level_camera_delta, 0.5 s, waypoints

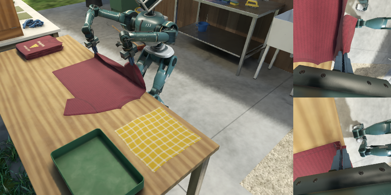R -425 863 1702, 18 97 15, 75 -24 62, 5. L -95 759 1329, 19 97 15, 75 -24 62, 3. Base. Camera 926, 0 62 78, 100 0 0

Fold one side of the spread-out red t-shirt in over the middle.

R497499498500500500502 L492500493500500499497 B500500500
